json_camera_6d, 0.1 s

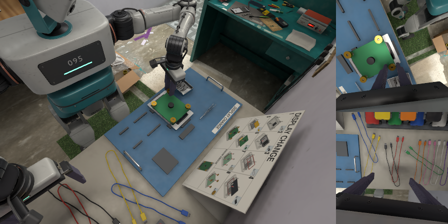R -296 224 468, -8 51 85, -76 52 -39, 128. L 7 -105 849, -8 52 85, -50 -76 41, 31. Base. Camera 1598, 8 -51 -85
{"right": {"position": [-0.296, 0.224, 0.468], "rotation": [0.646, 0.679, -0.348, -0.759, 0.524, -0.387], "gripper": 0.128}, "left": {"position": [0.007, -0.105, 0.849], "rotation": [-0.862, 0.394, -0.320, -0.501, -0.761, 0.413], "gripper": 0.031}, "base": [0.000, 0.000, 0.000]}

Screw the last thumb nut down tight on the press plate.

{"right": {"position": [-0.296, 0.224, 0.469], "rotation": [0.646, 0.680, -0.347, -0.759, 0.524, -0.387], "gripper": 0.128}, "left": {"position": [0.007, -0.105, 0.849], "rotation": [-0.504, 0.718, -0.481, -0.860, -0.468, 0.203], "gripper": 0.031}, "base": [0.000, 0.000, 0.000]}
